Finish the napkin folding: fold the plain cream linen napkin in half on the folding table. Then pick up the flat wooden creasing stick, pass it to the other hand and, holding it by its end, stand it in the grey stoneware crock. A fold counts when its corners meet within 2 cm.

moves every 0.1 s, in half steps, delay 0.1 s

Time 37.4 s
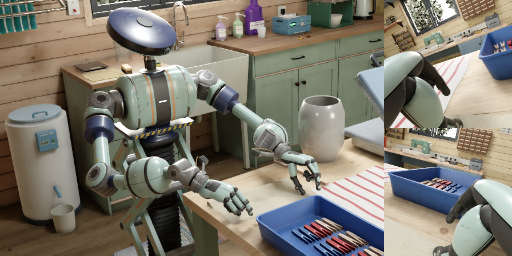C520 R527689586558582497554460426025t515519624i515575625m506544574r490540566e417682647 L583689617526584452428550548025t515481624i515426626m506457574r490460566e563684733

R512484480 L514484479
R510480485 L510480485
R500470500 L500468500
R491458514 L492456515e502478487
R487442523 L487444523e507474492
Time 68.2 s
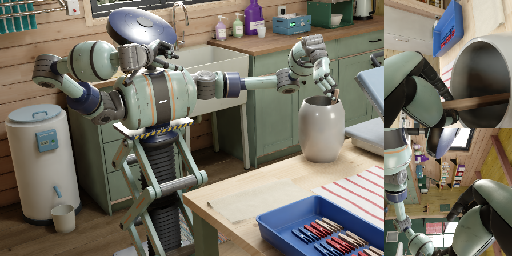C520 R483594663582544536480463591032t515514625i515579625m506544574r490541566e380593662 L616639691554580474543500590007t515469624i516439625m507456563r490457556e589649787

Lt500511500i499488500m500501507r500501506
Lt500511500i499488500m499500504r500501505
Lm499499506r500501505
Li500496500m499500505r500502504
Lm500500504r500501503
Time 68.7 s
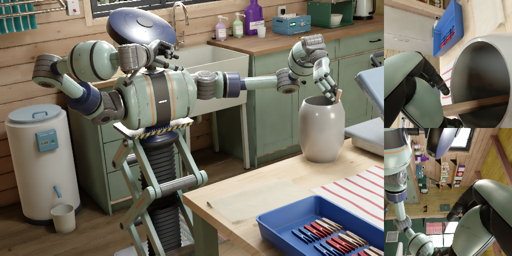C520 R483594663582544536480463591032t515514625i515579625m506544574r490541566e380593662 L616639691554580474543500590027t515482624i515423625m506457572r490459564e589649787

hold
Lr500500501
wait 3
L494490505
L489482508
L479470511
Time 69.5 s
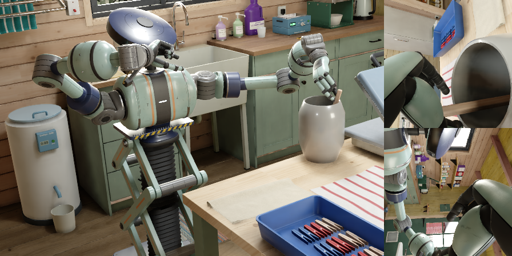C520 R483594663582544536480463591032t515514625i515579625m506544574r490541566e380593662 L615638691554580474543500590028t515483624i515423625m506457574r490460566e589648787

L471458518
L467454519
L466456522
L462458527
L459460533
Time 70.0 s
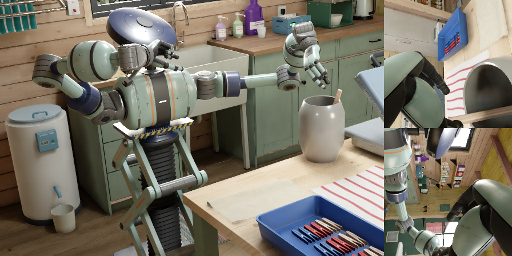C520 R483594663582544536480463591032t515514625i515579625m506544574r490541566e380593662 L605625697554580474543500590028t515483624i515423625m506457574r490460566e589644786

L454464537
L453466540
L464474535
L477484521
L489494510
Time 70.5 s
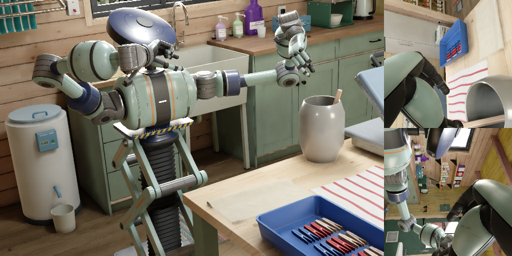C520 R483594663582544536480463591032t515514625i515579625m506544574r490541566e380593662 L596619705554580474543500590028t515483624i515423625m506457574r490460566e589641788

L496498505
hold
hold
hold
hold
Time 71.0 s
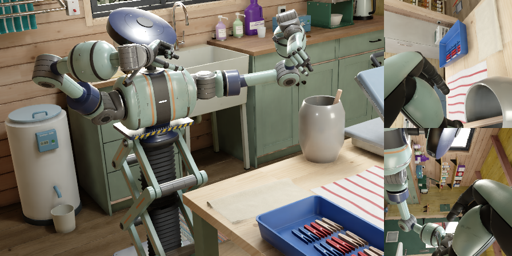C520 R483594663582544536480463591032t515514625i515579625m506544574r490541566e380593662 L596619705554580474543500590028t515483624i515423625m506457574r490460566e589641788

hold
hold
hold
hold
hold
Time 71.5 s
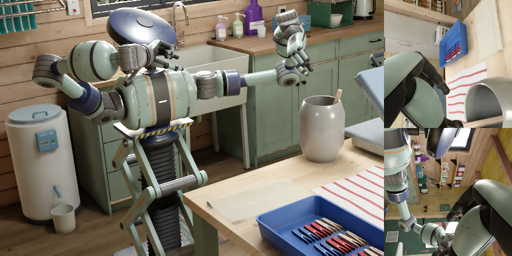C520 R483594663582544536480463591032t515514625i515579625m506544574r490541566e380593662 L596619705554580474543500590028t515483624i515423625m506457574r490460566e589641788

done
